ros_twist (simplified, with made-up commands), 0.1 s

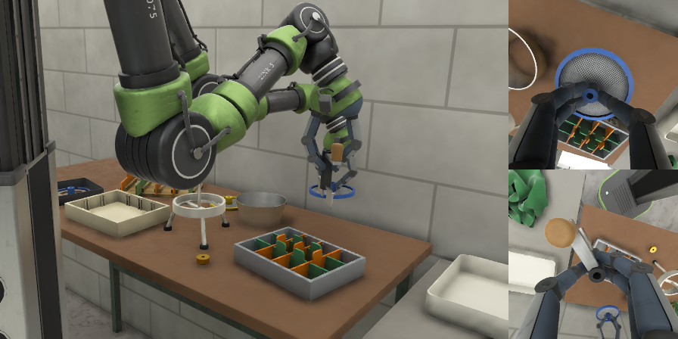R 432 10 300, -2 2 -100, -89 46 3, 6, tips 0 -11 145, 12 13 145, -12 12 145. L 580 382 151, -8 6 -100, 81 -58 -9, 10, tips 0 12 143, 12 -15 146, -12 -13 146. Base. Camera 150 -784 497, 17 95 -25, 98 -17 3

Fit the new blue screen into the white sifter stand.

right_twist: {linear: {x: 0.004, y: -0.003, z: -0.001}, angular: {x: 0.00, y: 0.00, z: 0.00}}
right_gripper: {position: 0.000}
right_thumb: {thumb_x: 0.000, thumb_y: 0.000, thumb_z: 0.000}
right_index: {index_x: 0.000, index_y: 0.000, index_z: 0.000}
right_middle: {middle_x: 0.000, middle_y: 0.000, middle_z: 0.000}
left_twist: {linear: {x: 0.004, y: -0.002, z: -0.001}, angular: {x: 0.00, y: 0.00, z: 0.00}}
left_gripper: {position: 0.000}
left_thumb: {thumb_x: 0.000, thumb_y: 0.000, thumb_z: 0.000}
left_index: {index_x: 0.000, index_y: 0.000, index_z: 0.000}
left_middle: {middle_x: 0.000, middle_y: 0.000, middle_z: 0.000}
cmd_vel: {linear: {x: -0.010, y: 0.004}, angular: {z: 0.07}}
